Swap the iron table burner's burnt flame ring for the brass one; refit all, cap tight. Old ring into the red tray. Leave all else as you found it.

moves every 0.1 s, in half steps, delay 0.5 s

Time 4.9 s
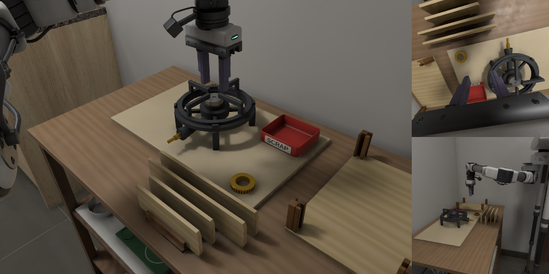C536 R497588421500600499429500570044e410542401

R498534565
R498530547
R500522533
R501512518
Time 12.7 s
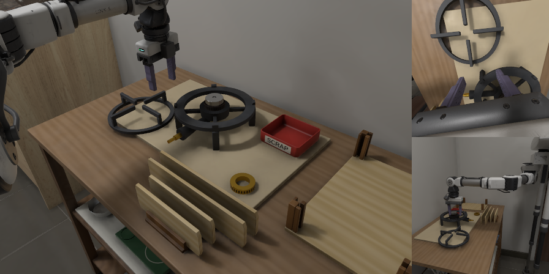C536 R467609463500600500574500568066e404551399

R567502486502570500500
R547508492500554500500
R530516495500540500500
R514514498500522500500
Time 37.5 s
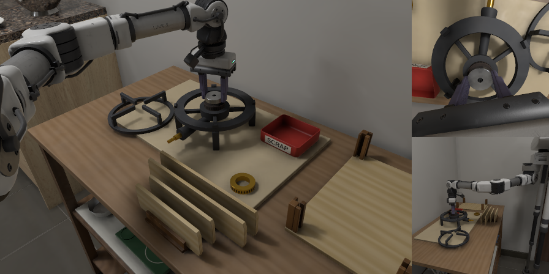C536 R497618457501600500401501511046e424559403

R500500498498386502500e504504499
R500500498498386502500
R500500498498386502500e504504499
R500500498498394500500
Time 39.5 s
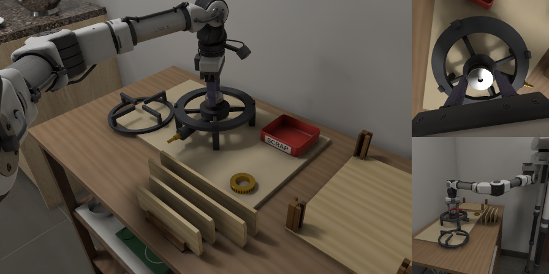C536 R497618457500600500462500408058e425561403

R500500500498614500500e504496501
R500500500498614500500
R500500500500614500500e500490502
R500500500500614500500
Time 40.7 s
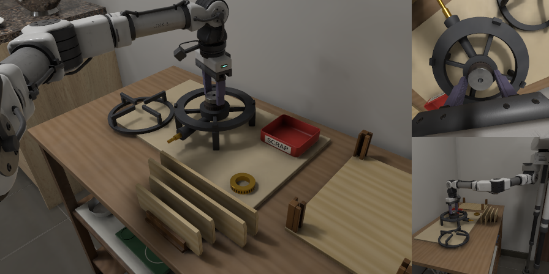C536 R497618457500600500470500596058e425558403

R500500500500614500500
R500500500500608498460e498496500
R500500500500578498460
R500500500500542500460
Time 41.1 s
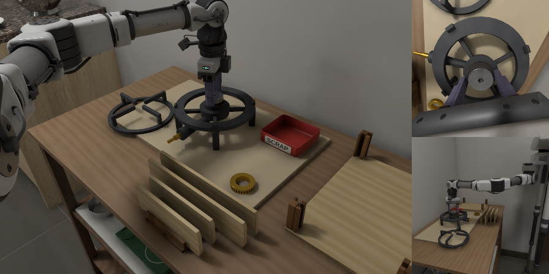C536 R497618457500600500549500587058e425557404

hold
R498500500500496500460
R500500500500476500490
R500500500500454500490
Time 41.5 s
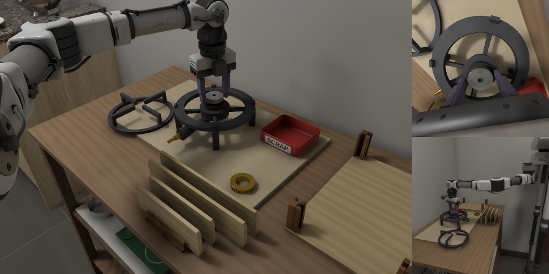C536 R497618457500600500595500533058e425556404

R500500500500426500490e502498502
R500500500500404500500
R500500500500394500500
R500500500500392500500e500502500
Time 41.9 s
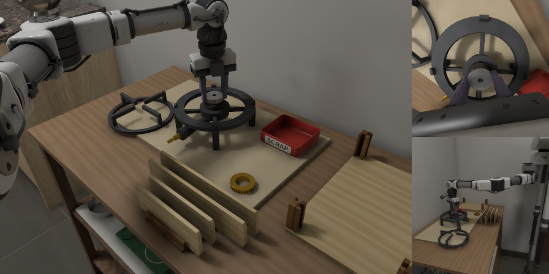C536 R497618457500600500594500533046e425556404

R500500500500392500500
R500500500500392500500
R500500500500390502500e502500500
R500500500500390502500
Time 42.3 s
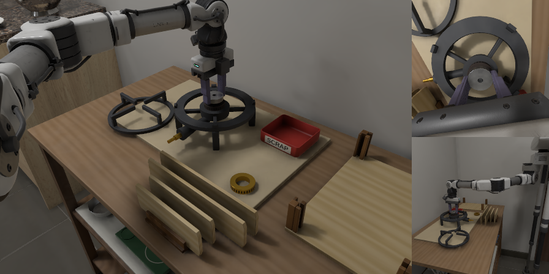C536 R497618457500600500557500582046e425557404

R500500500500392500500
R500500500500392502500e500504498
R500500500500390502500
R500500498500390502500e502502500
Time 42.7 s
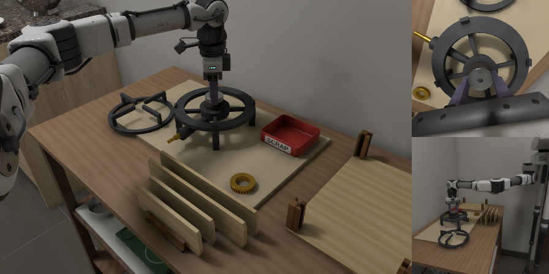C536 R497618457500600500483500599046e425557404

R500500498500390502500
R500500498500392502500e498500498
R500500500500392502500
R500500500500392502500e500502498
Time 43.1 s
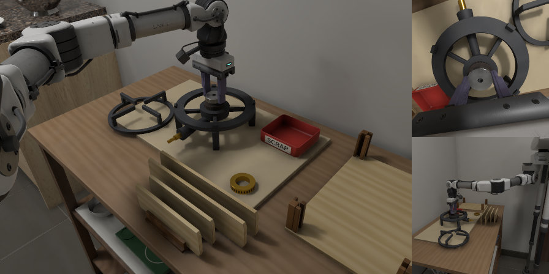C536 R497618457501600500419500558046e425559403

R500500498500390502500
R500500498500390502500e502502500
R500500498500392500500
R500500498498392500500
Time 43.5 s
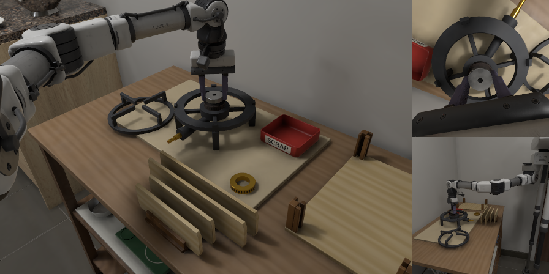C536 R497618457501600500401501484046e425559403

R500500498498390502500e504504499
R500500500500398500500
R500496500500434500500
R500492500
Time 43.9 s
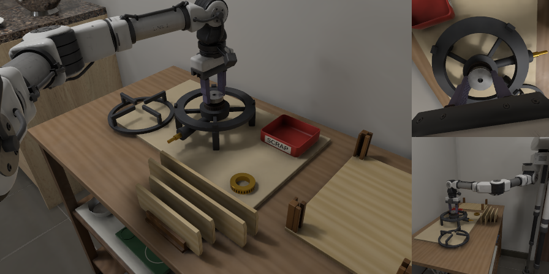C536 R497618457501600500441501419046e424561403

hold
R500496500500500500500
hold
hold
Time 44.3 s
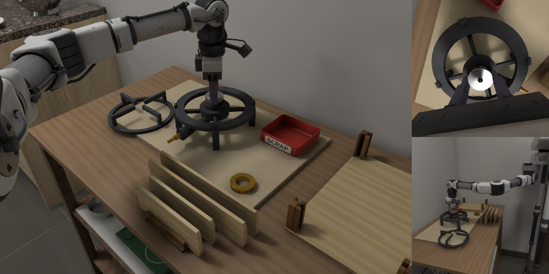C536 R497618457500600500504500400046e425562403

R503476493500506500500
R509458482500514500500
R523462457500526500500e494480501
R533486437500534500500e496492501
R540500426500538500500e496502499
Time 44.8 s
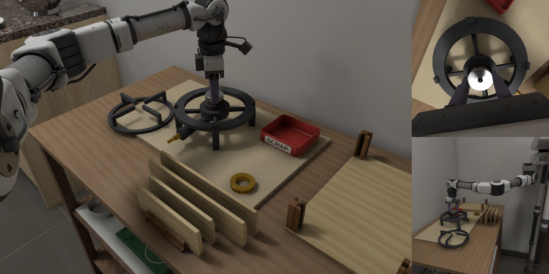C536 R497617457500600500506500400046e425562403

R541504424498538500500e504508499
R541502424498538500500e508502501
R541504424500538500500
R540510426500538500500
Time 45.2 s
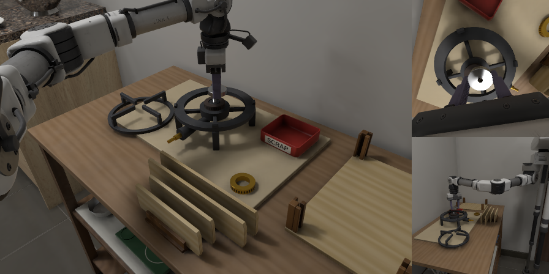C536 R502611447500600501486501401046e424559403

R536522430500538500500
R527544446498538500500
R518566464498536500500e509528496
R509582482500526500500e503534493
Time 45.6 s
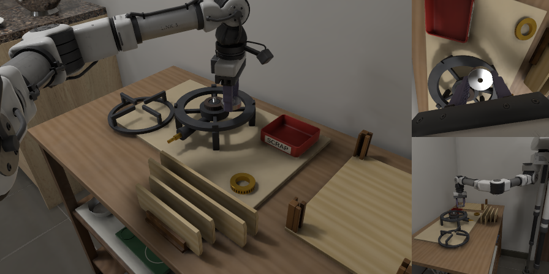C536 R510612433500600500462500407046e425560403

R503584493500516498500e499536492
R500576498
R498564500
R500546500
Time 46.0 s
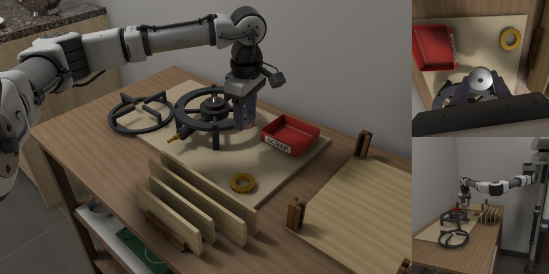C536 R516621422500600500439500421046e428565403

R500530500
R500514500
hold
hold
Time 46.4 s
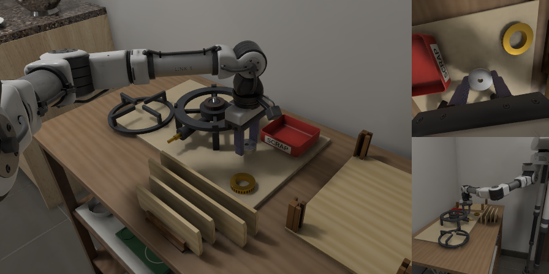C536 R516637421500600499433500426046e428572401

R500500500500500502514
hold
R500498500500500500500
hold
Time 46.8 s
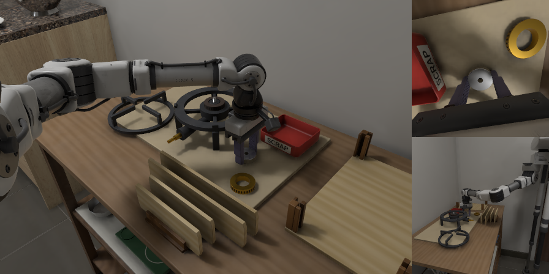C536 R516641421501600500433500426046e429575401

R500494500
R500490500
R500472500e497482505
R500450500e495472507
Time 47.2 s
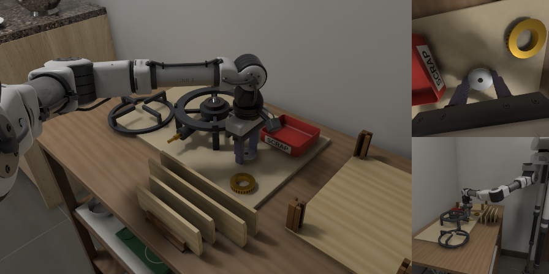C536 R516641421500600500433500426048e429575401

R500428502e496462509
R500416502500500500514e497460509
R497406507e497456509
R493406516e493454507
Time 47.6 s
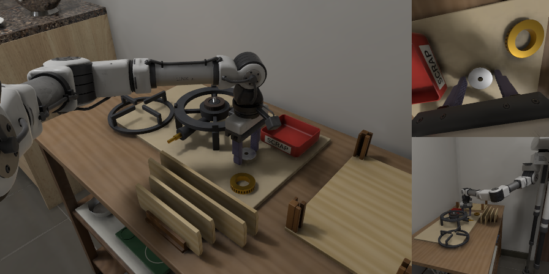C536 R516638421500600500433500426060e429573401

R477426541e491462506
R463454568e484470503
R456480585e484480501
R453494590
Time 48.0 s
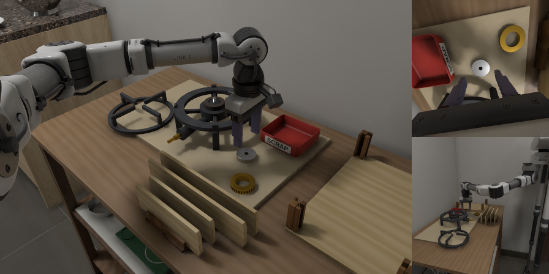C536 R516621422500600500433500426060e428565403

R453500588
R456502583
R462504574
R468506561e507492503
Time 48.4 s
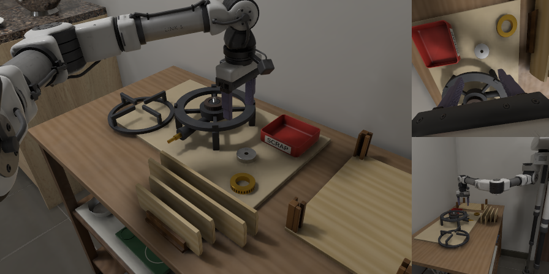C536 R509610434500600500433500426074e425558403

R479512540
R486516525
R494516511
hold
